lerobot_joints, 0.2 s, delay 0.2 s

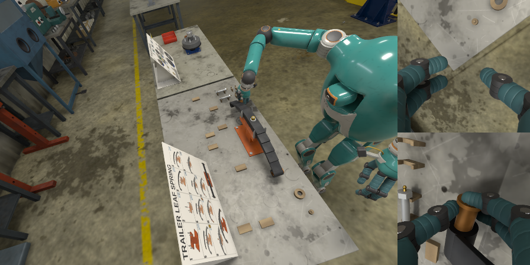R joints 92 73 -83 107 -103 90 132, 479 -340 64, 3 -34 -94, -24 91 -34, 8, tips 0 -12 144, 12 6 142, -12 20 147. L joints 90 111 -54 132 -82 86 -86, 387 372 254, 28 13 -95, -64 -71 -28, 35, tips 0 27 146, 12 -25 147, -12 -25 147. Torso joints 443. Base. Camera 840 476 864, -4 -64 -77, -95 26 -17
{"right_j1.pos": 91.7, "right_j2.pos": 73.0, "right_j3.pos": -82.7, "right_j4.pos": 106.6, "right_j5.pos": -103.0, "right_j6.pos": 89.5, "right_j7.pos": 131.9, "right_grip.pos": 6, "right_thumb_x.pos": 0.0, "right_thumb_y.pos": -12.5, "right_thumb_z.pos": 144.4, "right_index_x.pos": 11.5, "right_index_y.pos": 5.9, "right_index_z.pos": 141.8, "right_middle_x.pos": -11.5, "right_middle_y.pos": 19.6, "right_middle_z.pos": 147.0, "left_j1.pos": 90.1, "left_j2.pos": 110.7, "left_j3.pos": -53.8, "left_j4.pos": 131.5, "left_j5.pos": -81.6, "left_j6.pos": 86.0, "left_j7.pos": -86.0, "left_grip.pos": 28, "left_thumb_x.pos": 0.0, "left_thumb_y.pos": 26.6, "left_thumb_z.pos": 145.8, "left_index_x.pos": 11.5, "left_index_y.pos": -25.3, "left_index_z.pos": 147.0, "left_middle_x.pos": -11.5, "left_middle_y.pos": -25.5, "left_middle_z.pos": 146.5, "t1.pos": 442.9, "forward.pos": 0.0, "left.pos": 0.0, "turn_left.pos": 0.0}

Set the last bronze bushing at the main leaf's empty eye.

{"right_j1.pos": 92.3, "right_j2.pos": 73.4, "right_j3.pos": -82.3, "right_j4.pos": 107.3, "right_j5.pos": -102.5, "right_j6.pos": 90.3, "right_j7.pos": 131.7, "right_grip.pos": 16, "right_thumb_x.pos": 0.0, "right_thumb_y.pos": -21.7, "right_thumb_z.pos": 144.4, "right_index_x.pos": 11.5, "right_index_y.pos": 14.2, "right_index_z.pos": 142.9, "right_middle_x.pos": -11.5, "right_middle_y.pos": 25.3, "right_middle_z.pos": 146.3, "left_j1.pos": 90.1, "left_j2.pos": 110.7, "left_j3.pos": -53.8, "left_j4.pos": 131.5, "left_j5.pos": -81.6, "left_j6.pos": 85.9, "left_j7.pos": -86.1, "left_grip.pos": 28, "left_thumb_x.pos": 0.0, "left_thumb_y.pos": 25.9, "left_thumb_z.pos": 145.8, "left_index_x.pos": 11.5, "left_index_y.pos": -24.5, "left_index_z.pos": 147.0, "left_middle_x.pos": -11.5, "left_middle_y.pos": -25.0, "left_middle_z.pos": 146.5, "t1.pos": 443.0, "forward.pos": -0.2, "left.pos": 0.0, "turn_left.pos": 0.0}
